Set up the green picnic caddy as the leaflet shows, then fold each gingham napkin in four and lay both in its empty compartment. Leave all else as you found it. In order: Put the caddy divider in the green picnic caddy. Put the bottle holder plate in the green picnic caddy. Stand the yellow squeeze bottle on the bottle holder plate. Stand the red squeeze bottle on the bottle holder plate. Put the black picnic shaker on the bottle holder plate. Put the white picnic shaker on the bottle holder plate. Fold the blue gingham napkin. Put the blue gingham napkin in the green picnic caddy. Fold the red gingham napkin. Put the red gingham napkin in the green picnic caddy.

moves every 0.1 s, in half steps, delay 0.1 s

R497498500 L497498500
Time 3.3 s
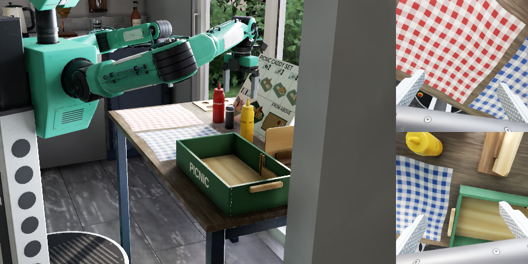C519 R534603639500600500569500428110e483561562 L461617734501600500570499428110e393585794

R496494499 L497494500
R496486499e501488501 L497486500e501490499
R497474500e501476501 L497476500e501478499
R497464500e503464503 L497466500e501468499
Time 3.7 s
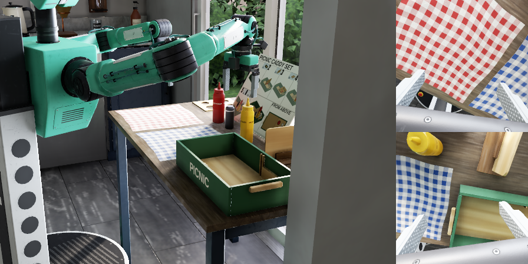C519 R534600639500600500569500428110e483558562 L461615734501600500570500429110e393582794

R497456500e502456504 L497456500e501460499
R496446499e499450504 L497446500e503454497
R496450499e500454503 L496452499e503458497
R497452500e502454504 L496454499e501460499
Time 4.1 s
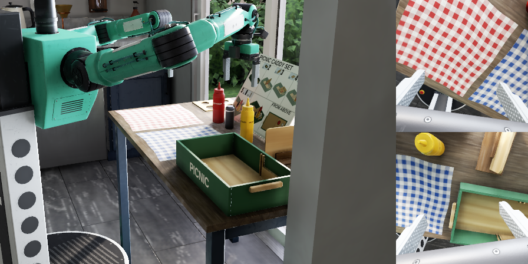C519 R534589639500600500570500428110e482549562 L461604734501600500570499428110e393573794

R497460500e503458503 L497460500e501462499
R497458500e503458503 L497460500e501460499
R497456500e501456501 L497458500e501460499
R497454500e500454503 L497454500e501458499
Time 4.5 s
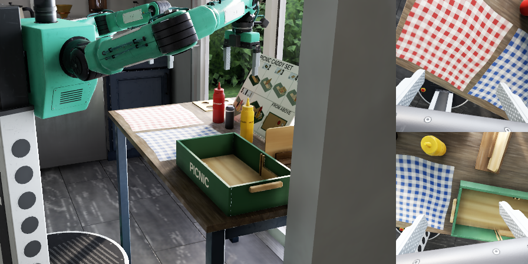C519 R534581639500600500569500428110e483540562 L461595734501600500570499429110e393564794

R496456499e500456503 L497456500e501460499
R496458499e501458501 L497460500e501462499
R497458500e503458503 L497460500e501462499
R497456500e503456503 L496456499e501460499
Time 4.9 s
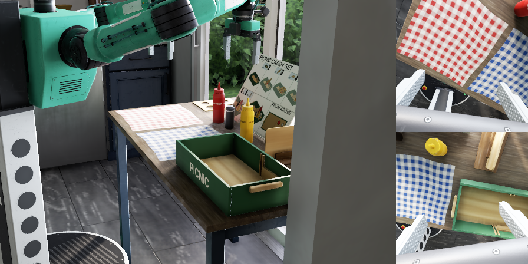C519 R534572639500600500569500428110e483531562 L461586734501600500570500428110e393555794

R496456499e503454503 L497454500e501458499
R496454499e501452501 L497454500e501456499
R497452500e502452504 L497454500e501454499
R497454500e502454504 L496456499e501458499
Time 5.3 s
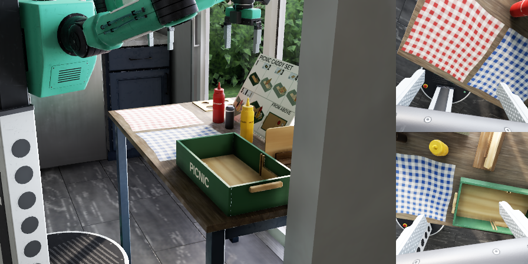C519 R534562639500600500569500428110e483522562 L461576734501600500570500428110e393546794

R496458499e503458503 L497458500e501462499
R496456499e501456501 L497456500e501460499
R496458499e503456503 L497460500e501460499
R494468500e504462501 L496470499e500466500
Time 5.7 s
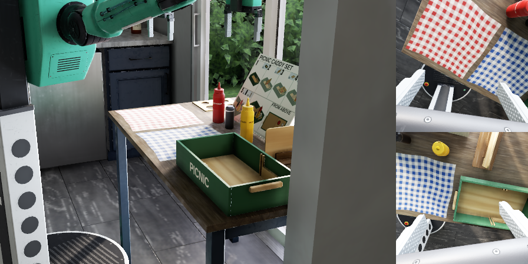C519 R534554639500600500569500428110e483513562 L461568734501600500570500428110e393537794

R497480500 L496480499
R497492500 L497490500
hold
hold
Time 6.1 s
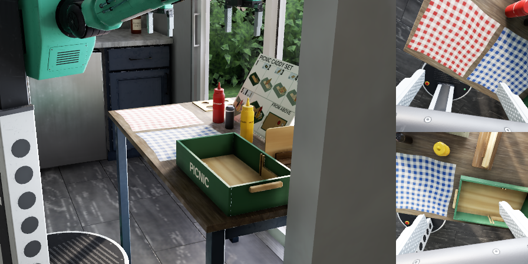C519 R534553639500600500569500428110e483510562 L461567734501600500570500429110e393534794

hold
hold
hold
L496498496497498500500
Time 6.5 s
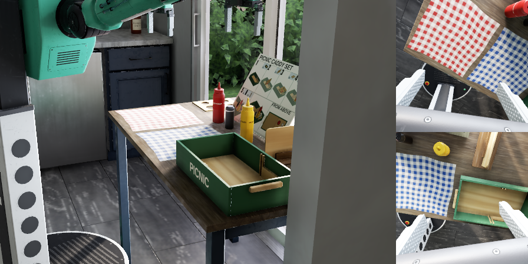C519 R534553639500600500569500428110e483510562 L461567734501600500570500428110e393534794

L495500487492494500500e499500501
L496502477484490499500e499500501
L493500469480486501500e497502503
L493498461473482502500e497504503
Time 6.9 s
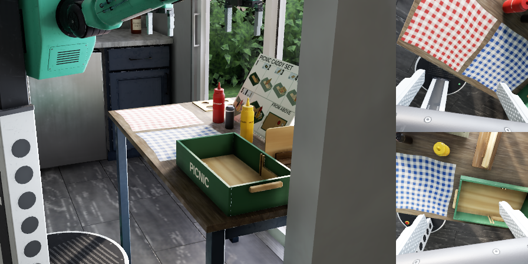C519 R534553639500600500569500428110e483510562 L461567729501600490575493434110e393534794

L494494451468478503500e490498507
L492490444462472506500e490500507
L492482438457466511500e489502509
L495474432451462514500e489502509
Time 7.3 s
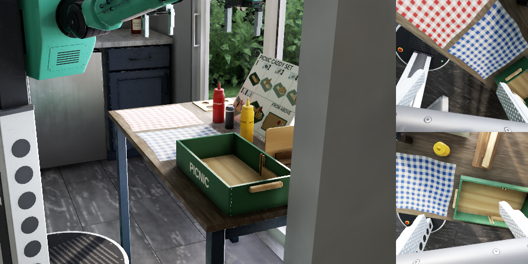C519 R534553639500600500569500428110e483510562 L460565718500593464587482453110e390534796

L498464429447456519500e489504509
L500452429442450528500e488506510
L505438433436446533500e482502513
L514426442432442541500e483502512
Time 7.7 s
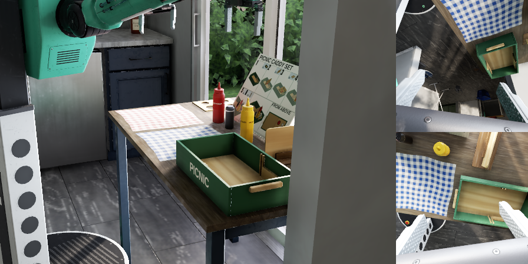C519 R534553639500600500569500428110e483510562 L461556703504571430599489494110e387534799

L522416453430440549500e483506512
L534408469426438556500e483506512
L548406490423436565500e477508516
L558408514420436571500e478508515
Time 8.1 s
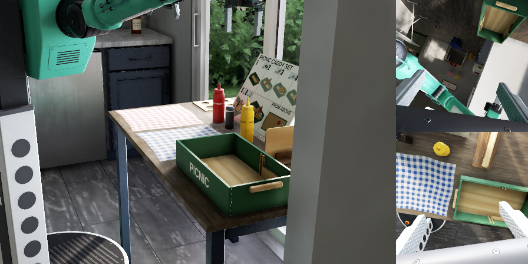C519 R534553639500600500569500428110e483510562 L468537696520531407588537531110e383534802

L569416537416436578500e479508513
L580430561412436582500e479512513
L584450583410436585500e475508515
L583474605407438588500
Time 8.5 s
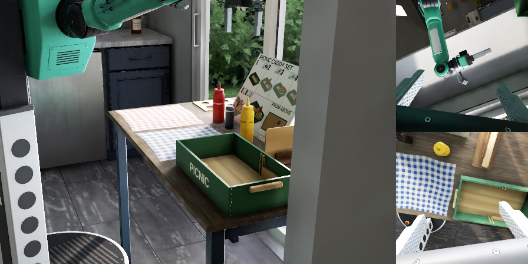C519 R534553639500600500569500428110e483510562 L485523707555496417532593517110e378534805

L578502622404436588500
L568532635403436587500
L552562638404436585500
L532586636407436582500
